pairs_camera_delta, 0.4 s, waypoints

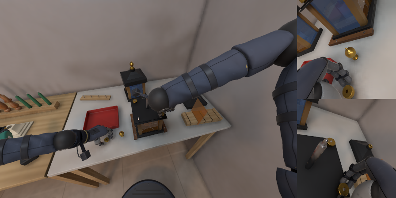R 69 72 511, 0 71 70, 47 -62 63, 18, tips 15 30 125, 24 64 126, 6 62 125, -11 43 56, -22 41 51. L -242 234 578, 2 68 74, -63 58 -52, 34, tips 15 -21 125, 24 -71 125, 6 -71 125, -10 -40 66, -21 -39 59. Base. Head 0 45. Camera 590, 0 -71 -70

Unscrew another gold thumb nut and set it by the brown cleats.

R: position x=-2 y=+0 z=+0 rotation rx=+0.1 ry=-34.6 rz=-34.1 grip=-16 thumb thumb_x=+1 thumb_y=+10 thumb_z=-3 index index_x=-1 index_y=-7 index_z=-2 middle middle_x=+0 middle_y=-1 middle_z=+0 ring ring_x=+1 ring_y=+1 ring_z=+0 little little_x=+1 little_y=+0 little_z=+1 | L: position x=-2 y=+3 z=+2 rotation rx=-0.1 ry=+0.0 rz=-0.2 grip=+2 thumb thumb_x=+1 thumb_y=+3 thumb_z=+0 index index_x=+0 index_y=+0 index_z=+0 middle middle_x=+0 middle_y=+0 middle_z=+0 little little_x=-1 little_y=+0 little_z=+0 | base forward=+0 left=+0 turn_left=+0.0 | head pan=+0.4 tilt=+0.6
